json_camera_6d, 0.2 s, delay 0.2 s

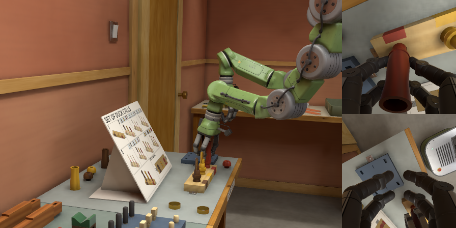R 226 20 1810, -3 99 15, 76 12 -63, 14, tips 18 -15 147, 18 15 147, -18 15 147, -18 -15 147. L 124 158 1649, -21 94 27, -58 10 -81, 23, tips 18 20 147, 18 -20 146, -18 -5 142, -18 6 142. Base. Camera 1301, 3 -99 -15
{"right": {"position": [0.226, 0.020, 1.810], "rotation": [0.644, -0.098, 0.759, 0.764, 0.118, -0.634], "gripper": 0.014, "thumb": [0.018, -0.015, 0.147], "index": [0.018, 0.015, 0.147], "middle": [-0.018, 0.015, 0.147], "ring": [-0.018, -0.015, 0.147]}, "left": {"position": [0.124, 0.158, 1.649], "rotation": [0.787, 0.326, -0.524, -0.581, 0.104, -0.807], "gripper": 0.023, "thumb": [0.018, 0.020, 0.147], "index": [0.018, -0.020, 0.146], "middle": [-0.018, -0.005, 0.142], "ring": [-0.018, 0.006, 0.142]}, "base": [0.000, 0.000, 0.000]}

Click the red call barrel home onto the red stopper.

{"right": {"position": [0.226, 0.020, 1.810], "rotation": [0.644, -0.098, 0.759, 0.765, 0.118, -0.634], "gripper": 0.014, "thumb": [0.018, -0.015, 0.147], "index": [0.018, 0.015, 0.147], "middle": [-0.018, 0.015, 0.147], "ring": [-0.018, -0.015, 0.147]}, "left": {"position": [0.123, 0.160, 1.648], "rotation": [0.814, 0.318, -0.486, -0.543, 0.122, -0.831], "gripper": 0.011, "thumb": [0.018, 0.018, 0.146], "index": [0.018, -0.016, 0.146], "middle": [-0.018, -0.005, 0.142], "ring": [-0.018, 0.006, 0.142]}, "base": [0.000, 0.000, 0.000]}
